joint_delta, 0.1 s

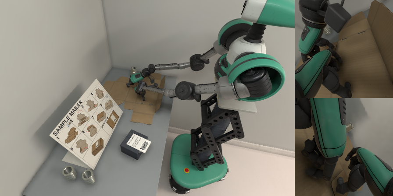R joints 30 12 -23 59 29 -33 -30, 633 -163 22, 32 -12 -94, 80 56 20, 35, tips 16 12 111, 15 82 113, 6 44 74, -10 40 66, -22 39 60. L joints 52 -10 -49 23 70 -48 -55, 530 -94 4, -8 -5 -100, -40 92 -2, 42, tips 15 -6 110, 15 -82 113, 6 -43 74, -10 -40 66, -22 -39 60. Torso joints 410. Base. Camera 317 809 878, 14 -71 -69, -98 -21 2

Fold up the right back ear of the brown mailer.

R506500498489508504494501t500499501i500499501m500500500r500500500l500500500 L524456522384525518430509t503505502i500492503m500500500r500500500l500500500 B500500500
